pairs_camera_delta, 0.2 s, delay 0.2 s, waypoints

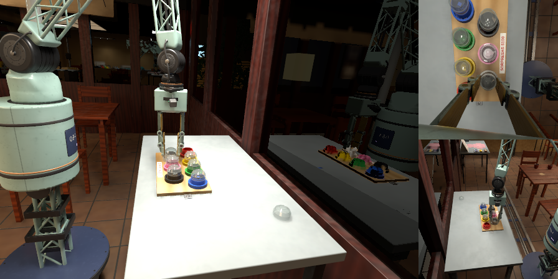R -156 39 938, -6 95 31, -99 -3 -10, 48. Base. Camera 385, 7 -95 -31

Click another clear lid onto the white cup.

position x=+0 y=+1 z=+0 rotation rx=-0.1 ry=+0.0 rz=+0.4 grip=+20 | base forward=+0 left=+0 turn_left=+0.0
